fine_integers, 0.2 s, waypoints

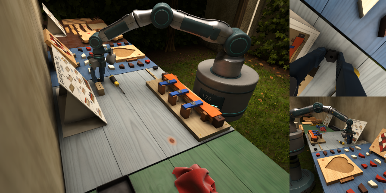R 478 -597 20, 1 -1 -100, -100 2 -1, 35. Base. Camera 1054 260 597, -62 -53 -58, -66 75 3
47847,-59744,1998,21983,-22400,195,3517,0,0,0

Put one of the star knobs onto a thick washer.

47705,-59417,3700,21977,-22398,177,2550,78,65,0
